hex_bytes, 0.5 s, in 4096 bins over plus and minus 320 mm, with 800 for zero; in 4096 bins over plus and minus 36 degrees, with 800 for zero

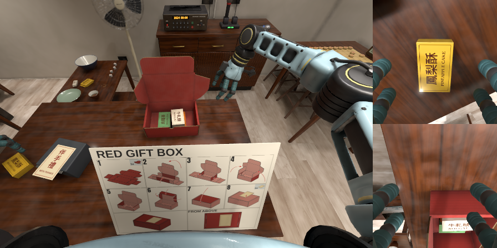R 147 408 491, -31 95 -2, 6 0 -100, 74, tips 18 -45 131, 19 45 131, -19 45 131, -19 -45 131. L -629 458 196, 0 100 0, -54 0 -84, 90, tips 19 53 131, 19 -54 131, -19 -53 131, -19 53 131. Base. Head 0 53. Camera 543, 0 80 60, 100 0 0

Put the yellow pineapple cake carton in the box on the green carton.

8008008008008008005608008008008008008008008008008008008007B77EB95E8008008005F78007D480080082080080081A8008007E0800800800800800800
